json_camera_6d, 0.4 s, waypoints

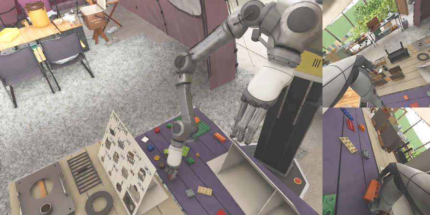R 55 318 1189, -17 70 70, -19 67 -72, 38, tips 12 13 134, 17 87 135, 7 47 72, -11 44 64. L 218 30 588, 8 74 67, 68 -53 51, 104, tips 9 10 133, 25 -112 135, 7 -113 135, -11 -113 131. Base. Camera 1057, -7 -74 -67
{"right": {"position": [0.055, 0.318, 1.189], "rotation": [0.967, 0.252, -0.022, -0.190, 0.669, -0.718], "gripper": 0.038, "thumb": [0.012, 0.013, 0.134], "index": [0.017, 0.087, 0.135], "middle": [0.007, 0.047, 0.072], "ring": [-0.011, 0.044, 0.064]}, "left": {"position": [0.218, 0.030, 0.588], "rotation": [-0.730, -0.417, 0.542, 0.679, -0.531, 0.507], "gripper": 0.104, "thumb": [0.009, 0.010, 0.133], "index": [0.025, -0.112, 0.135], "middle": [0.007, -0.113, 0.135], "ring": [-0.011, -0.113, 0.131]}, "base": [0.000, 0.000, 0.000]}

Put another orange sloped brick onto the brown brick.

{"right": {"position": [0.068, 0.268, 1.189], "rotation": [0.951, 0.301, -0.077, -0.266, 0.662, -0.701], "gripper": 0.023, "thumb": [0.013, 0.030, 0.132], "index": [0.018, 0.069, 0.133], "middle": [0.007, 0.048, 0.068], "ring": [-0.011, 0.046, 0.061]}, "left": {"position": [0.218, 0.030, 0.588], "rotation": [-0.730, -0.417, 0.541, 0.679, -0.531, 0.507], "gripper": 0.104, "thumb": [0.009, 0.010, 0.133], "index": [0.025, -0.112, 0.135], "middle": [0.007, -0.113, 0.135], "ring": [-0.011, -0.113, 0.131]}, "base": [0.000, 0.000, 0.000]}
